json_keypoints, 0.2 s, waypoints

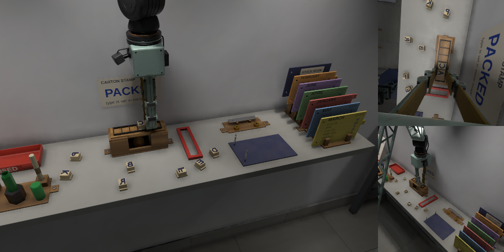R 486 -635 110, 0 0 -100, 0 -100 0, 37. Camera 579 67 578, -24 -78 -58, -96 28 2
{"arm": {"points": [485.9, -634.8, 229.5, 486.1, -606.4, 109.5, 486.2, -663.3, 109.5]}}

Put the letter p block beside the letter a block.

{"arm": {"points": [499.9, -633.8, 247.6, 497.8, -605.4, 127.6, 502.5, -662.2, 127.6]}}
